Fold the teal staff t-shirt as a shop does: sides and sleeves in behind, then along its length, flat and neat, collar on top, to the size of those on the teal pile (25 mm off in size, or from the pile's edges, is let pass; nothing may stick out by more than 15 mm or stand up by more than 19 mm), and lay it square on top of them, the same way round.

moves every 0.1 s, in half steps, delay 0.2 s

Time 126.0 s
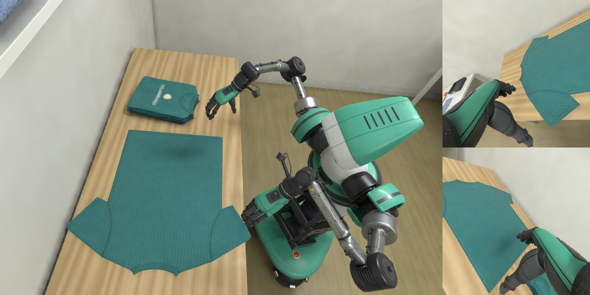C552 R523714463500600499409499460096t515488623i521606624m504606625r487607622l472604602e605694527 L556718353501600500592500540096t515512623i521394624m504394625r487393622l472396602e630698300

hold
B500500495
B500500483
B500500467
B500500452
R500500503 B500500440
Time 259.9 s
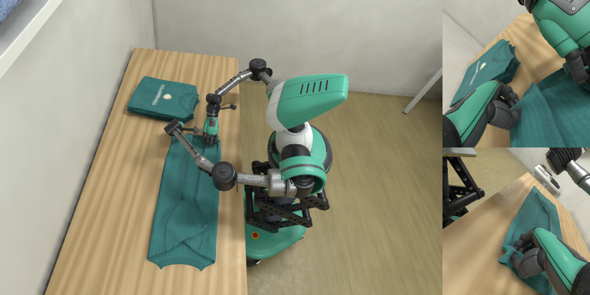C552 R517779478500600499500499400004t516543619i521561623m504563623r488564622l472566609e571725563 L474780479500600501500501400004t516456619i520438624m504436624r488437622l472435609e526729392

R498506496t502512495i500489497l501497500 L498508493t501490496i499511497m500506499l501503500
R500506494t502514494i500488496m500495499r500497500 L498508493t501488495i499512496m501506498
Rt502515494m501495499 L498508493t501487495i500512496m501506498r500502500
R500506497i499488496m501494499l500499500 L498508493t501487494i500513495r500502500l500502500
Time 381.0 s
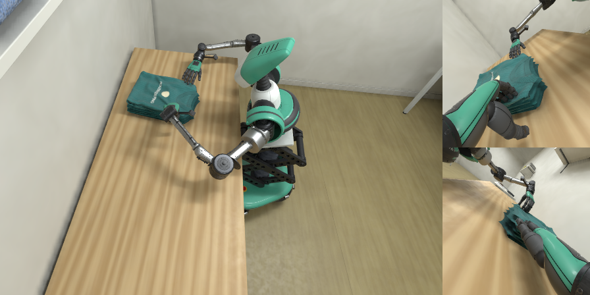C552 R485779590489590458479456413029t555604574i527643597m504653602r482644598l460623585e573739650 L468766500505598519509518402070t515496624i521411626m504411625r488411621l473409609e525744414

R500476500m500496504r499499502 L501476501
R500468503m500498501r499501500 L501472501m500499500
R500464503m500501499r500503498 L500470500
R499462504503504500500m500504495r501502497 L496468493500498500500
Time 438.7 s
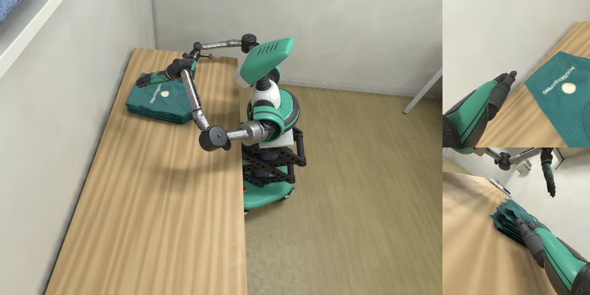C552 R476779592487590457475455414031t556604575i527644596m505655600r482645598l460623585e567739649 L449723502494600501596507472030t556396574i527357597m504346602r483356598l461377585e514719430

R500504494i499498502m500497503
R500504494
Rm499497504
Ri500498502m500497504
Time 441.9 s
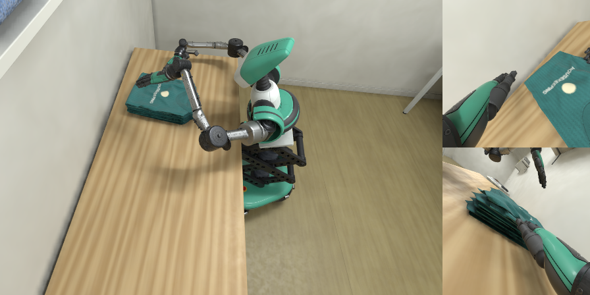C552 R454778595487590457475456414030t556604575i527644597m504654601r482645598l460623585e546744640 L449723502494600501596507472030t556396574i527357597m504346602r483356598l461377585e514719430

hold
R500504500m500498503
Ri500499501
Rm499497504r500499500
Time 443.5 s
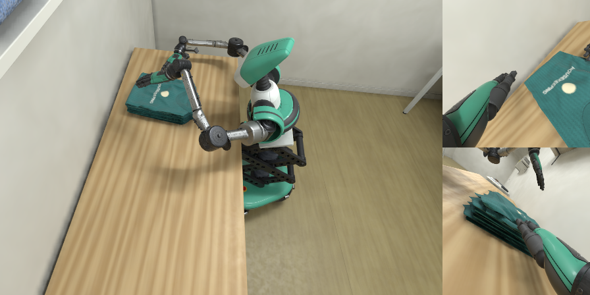C552 R454773595488590458475456414029t556604575i527643597m504651604r482644597l460623585e545742640 L449723502494600501596507472030t556396574i527357597m504346602r483356598l461377585e514719430

R504460498503510500500m500501499
R507460498504514498500
R510460496504518498500
R510458496506522497500e534476516
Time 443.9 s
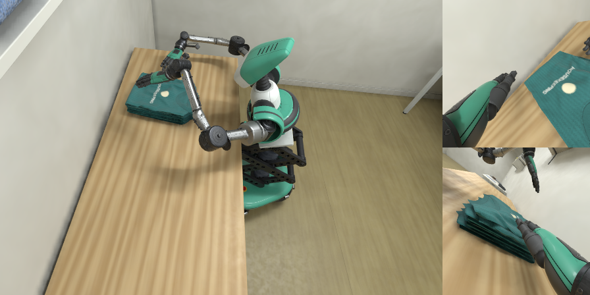C552 R454764595486590460471457414030t556604575i527644597m505653602r482644597l460623585e547740641 L449724502494600501596507472030t556396574i527357597m504346602r483356598l461377585e514719430

R510458496507526498500
R511458494508528497500
R513460495507530496500
R511460494507532496500
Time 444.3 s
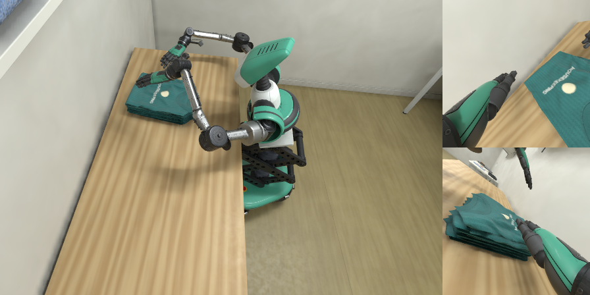C552 R456756594481593467456462419030t556604575i527644597m504653602r482644597l460623585e553736644 L449723502494600501596507472030t556396574i527357597m504346602r483356598l461377585e514719430

R513462493508534494500
R511462491507532493500
R510462493506532494500
R507464493506530494500
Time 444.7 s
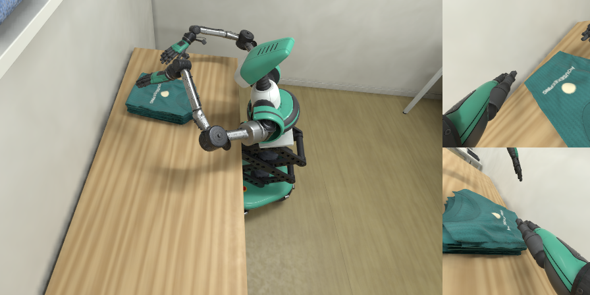C552 R458749593479595477436469429030t556604575i527644597m504653602r482644597l460623585e559732647 L449724502494600501596507472030t556396574i527357597m504346602r483356598l461377585e514719430

R507464493506528494500
R507466493506526494500
R507468490504526496500e499478499
R505468489503526494500
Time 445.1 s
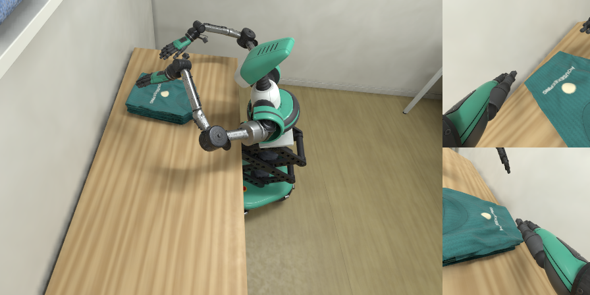C552 R460741592479597485421475444030t556604575i527644597m504653602r482644597l460623585e561729647 L449724502494600501596507472030t556396574i527357597m504346602r483356598l461377585e514719430

R505468489504528493500
R505470489504528493500
R504470487503526494500
R503470486503526494500
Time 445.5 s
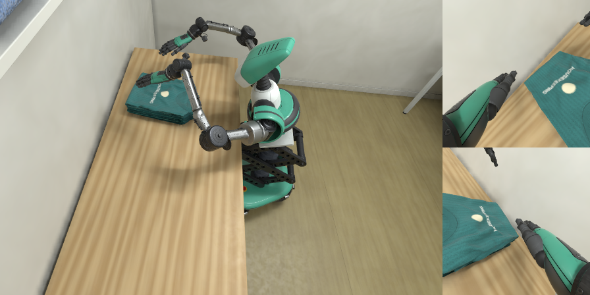C552 R461735590482598492411480460030t556604575i527644597m504653602r482644597l460623585e559725646 L449723502494600501596507472030t556396574i527357597m504346602r483356598l461377585e514719430

R504470484503528491500
R504470484503528491500
R504472484501528493500
R504476484503526494500e483466481
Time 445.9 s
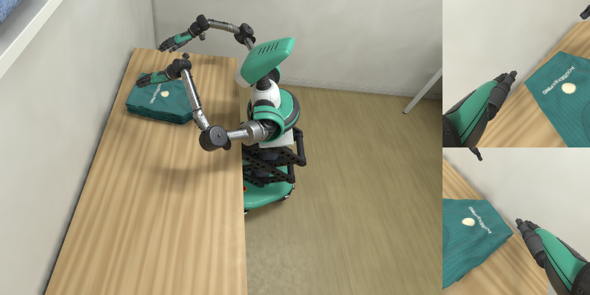C552 R462729588486599496404485478030t556604575i527644597m504653602r482644597l460623585e555720643 L449724502494600501596507472030t556396574i527357597m504346602r483356598l461377585e514719430

R503478486503524494500
R503480486500520494500
R501484487500518494500
R501488493501514496500
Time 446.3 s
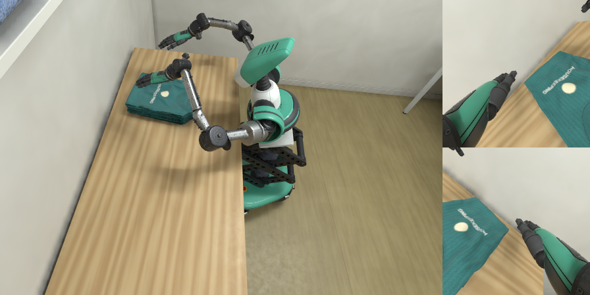C552 R463724585490599500401490496030t556604575i527644597m504653602r482644597l460623585e551714639 L449724502494600501596507472030t556396574i527357597m504346602r483356598l461377585e514719430

R501490493501510499500
R501492496500508500500
R500494497
hold
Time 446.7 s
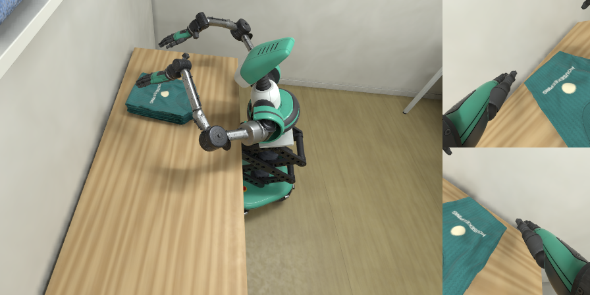C552 R463722583492600501400492506030t556604575i527644597m504653602r482644597l460623585e548711636 L449724502494600501596507472030t556396574i527357597m504346602r483356598l461377585e514719430

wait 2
R503502500
R501502501500498500500
R500504503500494500500
R502506504500492500500
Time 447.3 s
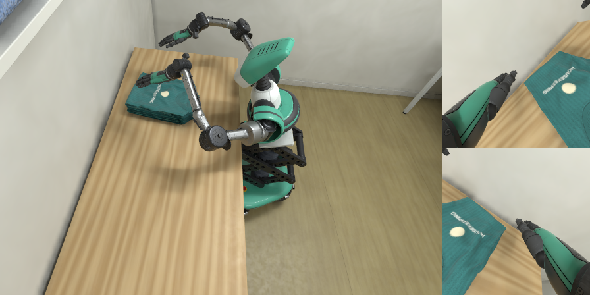C552 R463722583492600501401492507030t556604575i527644597m504653602r482644597l460623585e548710636 L449724502494600501596507472030t556396574i527357597m504346602r483356598l461377585e514719430

R502510507500490503500
R503510508500486503500
R503514508499484504500
R503518511499482504500
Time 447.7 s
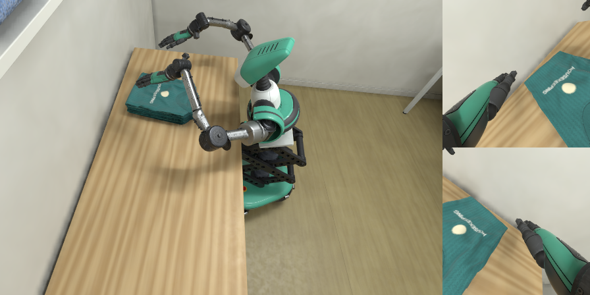C552 R463723584491600500400491502030t556604575i527644597m504653602r482644597l460623585e549712637 L449724502494600501596507472030t556396574i527357597m504346602r483356598l461377585e514719430

R503522514499478504500
R503524514500476506500
R505526513499474507500
R505528513497472506500
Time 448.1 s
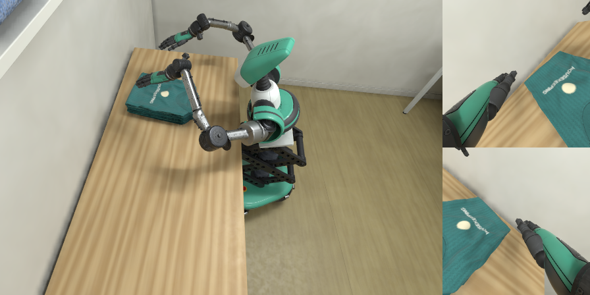C552 R463726586489599499401489491030t556604575i527644597m504653602r482644597l460623585e553716641 L449724502494600501596507472030t556396574i527357597m504346602r483356598l461377585e514719430

R505528513497472506500
R503530511497474506500
R503530508497474506500
R504530507497474506500
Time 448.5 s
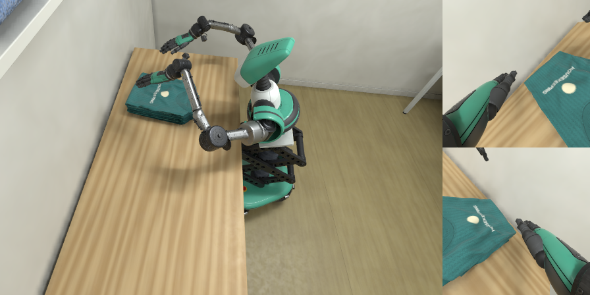C552 R464733589485599495406484469030t556604575i527644597m504653602r482644597l460623585e558722645 L449724502494600501596507472030t556396574i527357597m504346602r483356598l461377585e514719430

R504532507497474506500
R504532504496474504500
R503532503494474506500
R504534501494472506500
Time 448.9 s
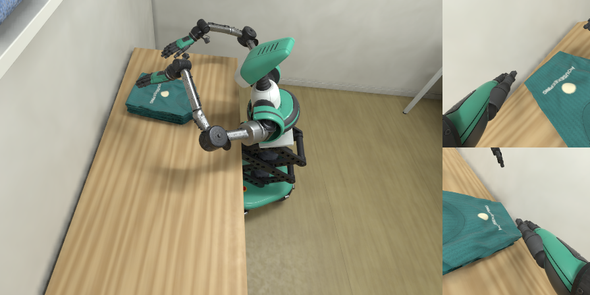C552 R464739590482598491414480452030t556604575i527644597m504653602r482644597l460623585e562727647 L449724502494600501596507472030t556396574i527357597m504346602r483356598l461377585e514719430

R506538500494470506500
R506538500494470506500
R507540498494470506500
R507540498494468506500
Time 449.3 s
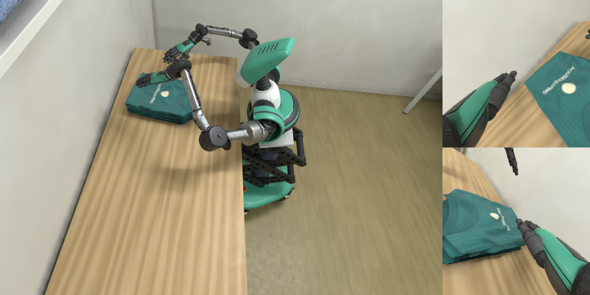C552 R465746590480597483427474437030t556604575i527644597m504653602r482644597l460623585e564731648 L449723502494600501596507472030t556396574i527357597m504346602r483356598l461377585e514719430

R507542496493468504500
R507542496493470504500e493506499
R507540496493472504500
R506538497494474503500
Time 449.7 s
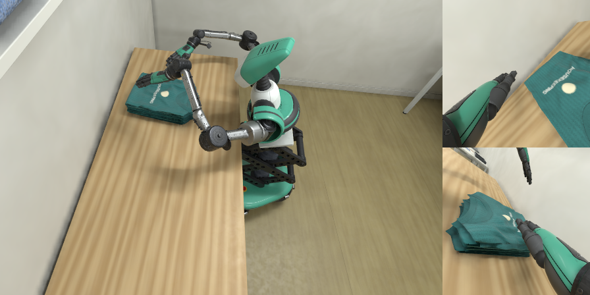C552 R466755589481595475444469423030t556604575i527644597m504653602r482644597l460623585e564734648 L449723502494600501596507472030t556396574i527357597m504346602r483356598l461377585e514719430

R504538496496478502500
R503538497496484502500
R504534498497490500500
R504532498499492499500
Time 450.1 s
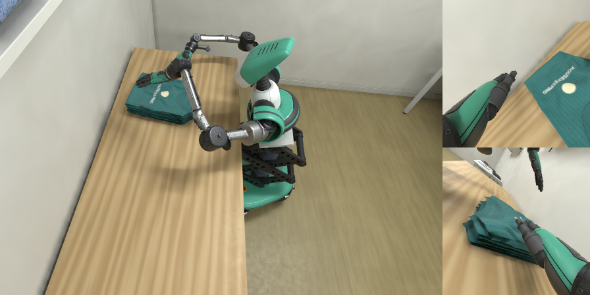C552 R467763588484593468460464416030t556604575i527644597m504653602r482644597l460623585e562736648 L449723502494600501596507472030t556396574i527357597m504346602r483356598l461377585e514719430

R501530499500496500500
R500530500
R501528501
R501528501
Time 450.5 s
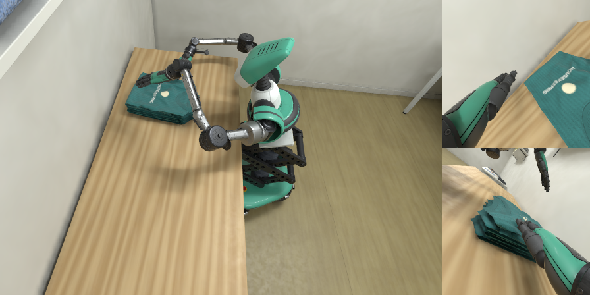C552 R468770588486593465465463414030t556604575i527644597m504653602r482644597l460623585e561738647 L449723502494600501596507472030t556396574i527357597m504346602r483356598l461377585e514719430

R500524500
R500518500
R501510501
R501506501
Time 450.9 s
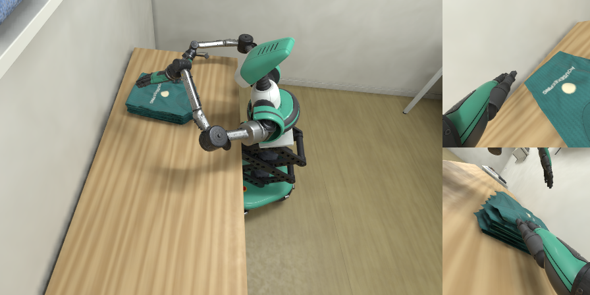C552 R468776588486593465465463414030t556604575i527644597m504653602r482644597l460623585e561739647 L449723502494600501596507472030t556396574i527357597m504346602r483356598l461377585e514719430

R502504504r500500501
R502502507i500499501m500499501r500500501
R503502508
R503502508m500499502
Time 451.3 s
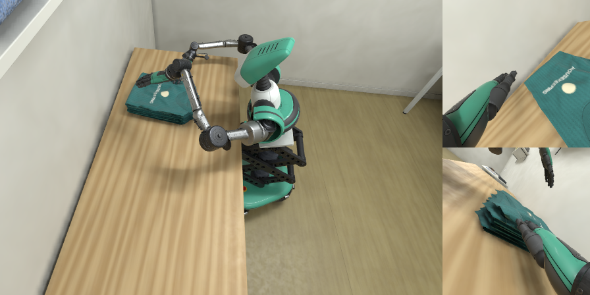C552 R468777588485593465465462414031t556604575i527644596m504654601r482645596l460623585e561740647 L449723502494600501596507472030t556396574i527357597m504346602r483356598l461377585e514719430

R502502507i500498502
R502500507m500498503
R502500507m500499501r500498502
R502502507i500498502
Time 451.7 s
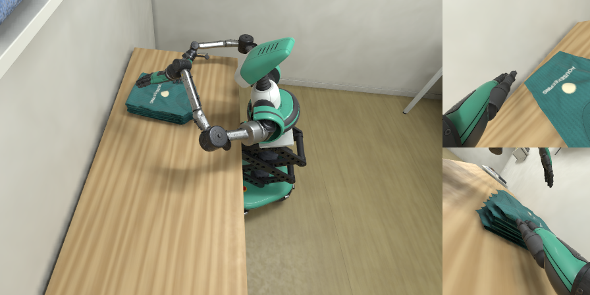C552 R468777590485593465465462414031t556604575i527644596m505655601r483646597l460623585e562740648 L449724502494600501596507472030t556396574i527357597m504346602r483356598l461377585e514719430

Rm499500499
R500502503
hold
Ri500499502
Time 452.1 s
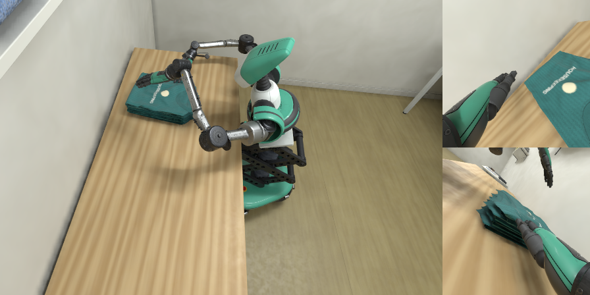C552 R468777590485593465466462414030t556604575i527644596m505654602r483645597l460623585e562740648 L449724501494600501596507472030t556396574i527357597m504346602r483356598l461377585e514719430

Rm500500498r499499501
Ri500498503m500500497
Rm499501496
R500498503m499502495
R499492501m500500498r500499502
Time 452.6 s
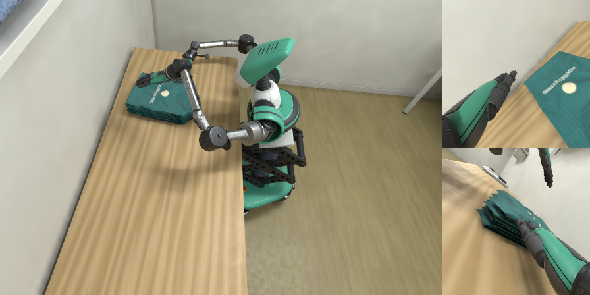C552 R468777591485593465466462414030t556604575i527644597m504654601r482645597l460623585e562740648 L449724502494600501596507472030t556396574i527357597m504346602r483356598l461377585e514719430

R500484500m500498503
R500478500
R503474500i500499501m500498504r500501499
R503470500i500501499m500498503r500502497
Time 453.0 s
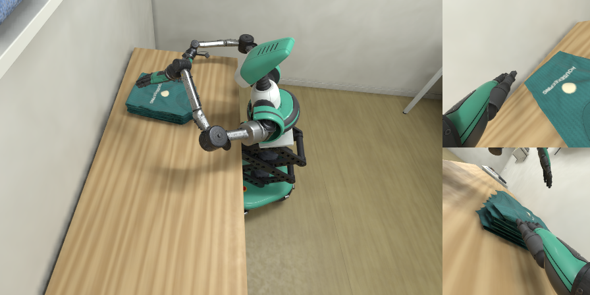C552 R468775591486593465465462414029t556604575i527642598m504654599r482645598l460623585e562740648 L449724502494600501596507472030t556396574i527357597m504346602r483356598l461377585e514719430

R506470497i500501498m500499502
R511474494i500501498m500501500
R525480488r500501498
R538484484
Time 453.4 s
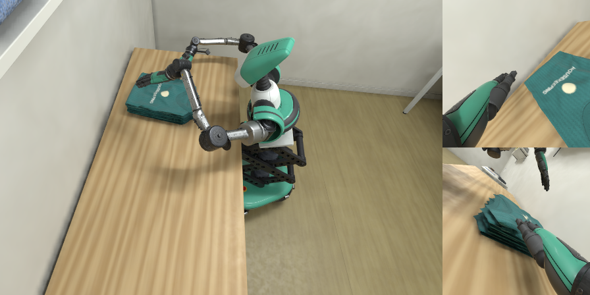C552 R469770591486593466465463414029t556604575i527643598m504652603r482644599l460623585e563738648 L449723502494600501596507472030t556396574i527357597m504346602r483356598l461377585e514719430

R543490481
R543496481
R543508481r500503497
R541516481
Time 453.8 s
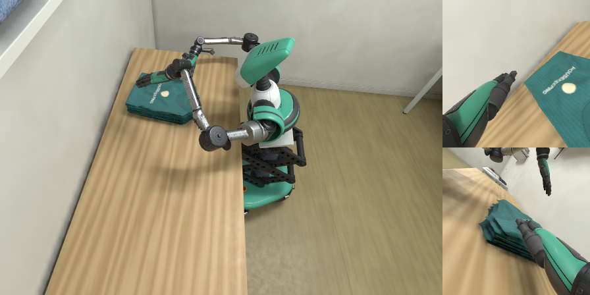C552 R477767587485593466465463414030t556604575i527643597m504653602r482642601l460623585e568738649 L449723502494600501596507472030t556396574i527357597m504346602r483356598l461377585e514719430

R534520485r500503496
R522520491r500502497
R510522496r500500499
R501522499r500499501
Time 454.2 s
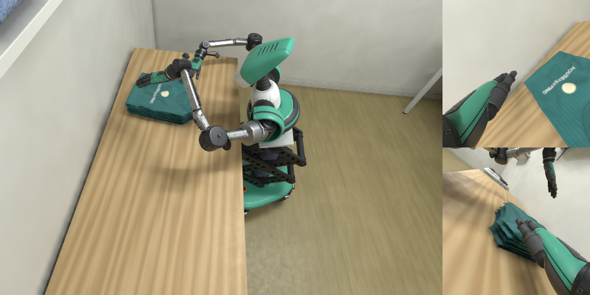C552 R484770584485593466465463414030t556604575i527643597m504653602r482645597l460623585e575738650 L449723502494600501596507472030t556396574i527357597m504346602r483356598l461377585e514719430

R500520500r500499501
R501520501
R503518500
R500516500
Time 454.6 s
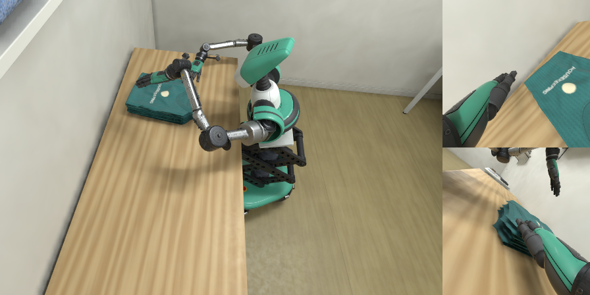C552 R485775584486593466465463414030t556604575i527643597m504654602r482645597l460623585e576738651 L449724502494600501596507472030t556396574i527357597m504346602r483356598l461377585e514719430

R500510500m501499500
R500508500m501499501
R500504500500500500500
Rr500499502
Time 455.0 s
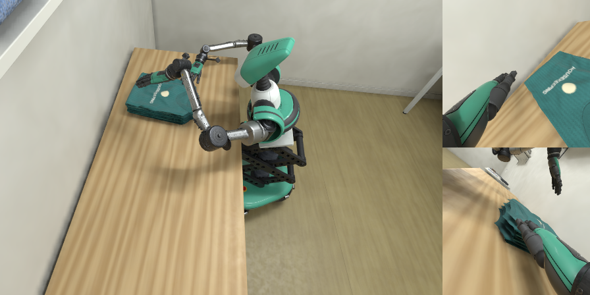C552 R485778584485593465465462414030t556604575i527643596m504654601r483646596l460623585e576739651 L449723502494600501596507472030t556396574i527357597m504346602r483356598l461377585e514719430

hold
Rm500498502r499498502
Rm500498503r499499501
Ri500500501m500498503r499498501
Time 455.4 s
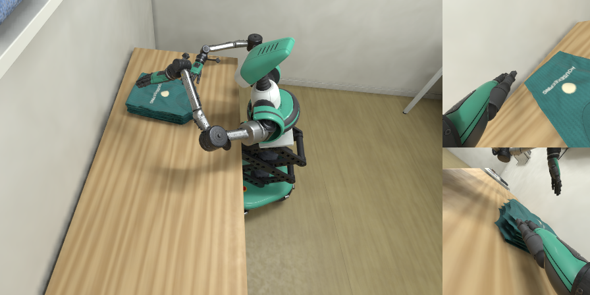C552 R485778584485592465466462414030t556604575i527643596m505654601r483646597l460623585e576739651 L449724502494600501596507472030t556396574i527357597m504346602r483356598l461377585e514719430

Rr499498502
R500500500
R500496500m500498502
R500490500i500500499m500498501
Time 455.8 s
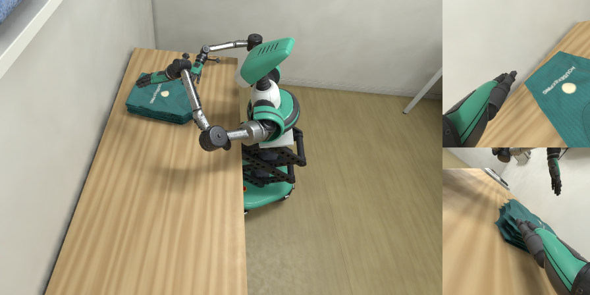C552 R485778584485592465466462414030t556604575i527644597m504654602r482645597l460623585e576739651 L449723502494600501596507472030t556396574i527357597m504346602r483356598l461377585e514719430

R500486500m500498501r500498502
R500480500i500500499m500498501
R500474500m500499500r500500501
R501470501m500501499r500501499
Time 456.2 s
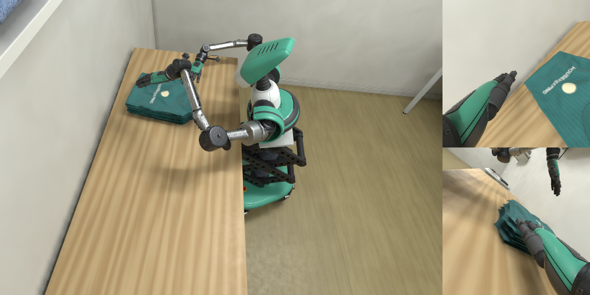C552 R485776584485593465465462414029t556604575i527643596m504652603r482644599l460623585e576739651 L449724502494600501596507472030t556396574i527357597m504346602r483356598l461377585e514719430

R501468501m500501500r500501499
R500464500r500502497
R497462500501504499500m500501500r500503497
R494462503501510499500
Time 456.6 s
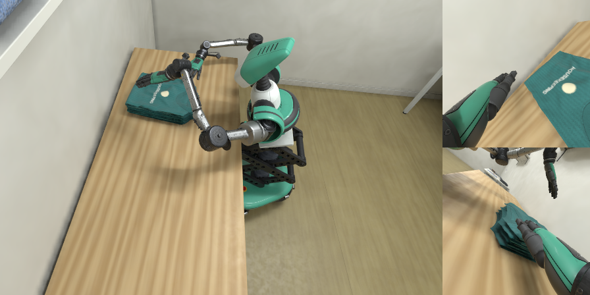C552 R485770584485593465465462414029t556604575i527643596m504653602r482642601l460623585e576738651 L449723502494600501596507472030t556396574i527357597m504346602r483356598l461377585e514719430

R490460502503516500500
R489460503504520498500r500501498
R487458502506522497500
R484458502506526497500r500499500
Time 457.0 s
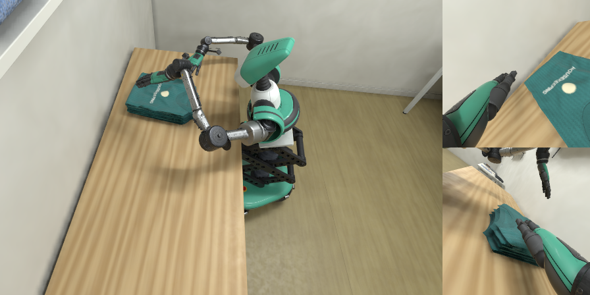C552 R483762584483593468458464417030t556604575i527643596m504654602r482645597l460623585e577737651 L449723502494600501596507472030t556396574i527357597m504346602r483356598l461377585e514719430

R482460502507530496500r500499501
R480460500507532496500e489488500
R480460500507532496500e484486499
R480460500506532494500e482486499
